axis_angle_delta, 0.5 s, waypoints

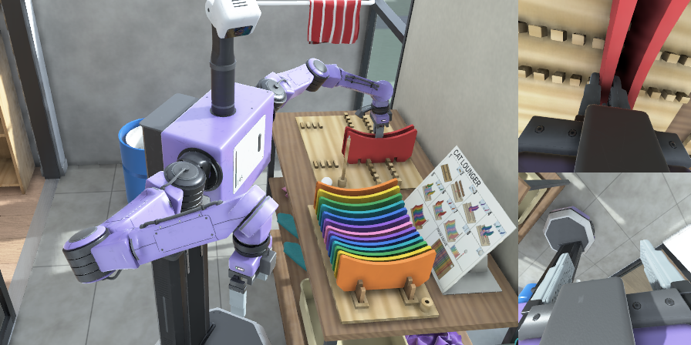R 329 -429 419, 0 0 -100, 0 -100 0, 94. L 343 781 106, 9 6 -99, 51 -86 0, 15. Base. Camera 618 -1103 1244, -31 75 -59, 91 41 4

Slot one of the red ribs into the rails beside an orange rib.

right position: 0.0 0.0 0.0
left position: 0.0 0.0 7.7; gripper: 0.7
base: 0.0 0.0 0.0
